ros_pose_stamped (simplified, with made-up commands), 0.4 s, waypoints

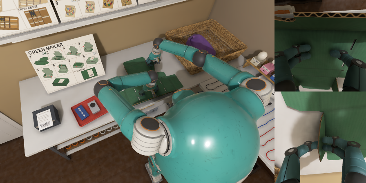R 643 -102 25, 15 1 -99, 3 100 1, 2, tips 0 -7 128, 12 12 129, -12 12 130. L 421 33 4, 16 -5 -99, 3 100 -4, 45, tips 0 31 129, 12 -31 130, -12 -31 130. Base. Camera -119 346 936, 52 -22 -83, -37 -93 2
right_pose: {position: {x: 0.6434, y: -0.1020, z: 0.0252}, orientation: {x: 0.014, y: 0.997, z: 0.006, w: 0.075}}
right_gripper: {position: 0.0016}
right_thumb: {thumb_x: 0.0000, thumb_y: -0.0067, thumb_z: 0.1281}
right_index: {index_x: 0.0115, index_y: 0.0121, index_z: 0.1293}
right_middle: {middle_x: -0.0115, middle_y: 0.0120, middle_z: 0.1303}
left_pose: {position: {x: 0.4209, y: 0.0327, z: 0.0038}, orientation: {x: 0.011, y: 0.996, z: -0.022, w: 0.083}}
left_gripper: {position: 0.0451}
left_thumb: {thumb_x: 0.0000, thumb_y: 0.0315, thumb_z: 0.1295}
left_index: {index_x: 0.0115, index_y: -0.0306, index_z: 0.1302}
left_middle: {middle_x: -0.0115, middle_y: -0.0310, middle_z: 0.1302}
base: {forward: 0.0000, left: 0.0000, turn_left: 0.000}

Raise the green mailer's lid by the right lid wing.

right_pose: {position: {x: 0.6444, y: -0.1050, z: 0.0231}, orientation: {x: 0.015, y: 0.997, z: 0.004, w: 0.074}}
right_gripper: {position: 0.0000}
right_thumb: {thumb_x: 0.0000, thumb_y: 0.0041, thumb_z: 0.1204}
right_index: {index_x: 0.0115, index_y: 0.0007, index_z: 0.1233}
right_middle: {middle_x: -0.0115, middle_y: -0.0013, middle_z: 0.1227}
left_pose: {position: {x: 0.4204, y: 0.0329, z: -0.0105}, orientation: {x: 0.011, y: 0.996, z: -0.021, w: 0.084}}
left_gripper: {position: 0.0513}
left_thumb: {thumb_x: 0.0000, thumb_y: 0.0335, thumb_z: 0.1335}
left_index: {index_x: 0.0115, index_y: -0.0385, index_z: 0.1352}
left_middle: {middle_x: -0.0115, middle_y: -0.0302, middle_z: 0.1303}
base: {forward: 0.0000, left: 0.0001, turn_left: 0.000}
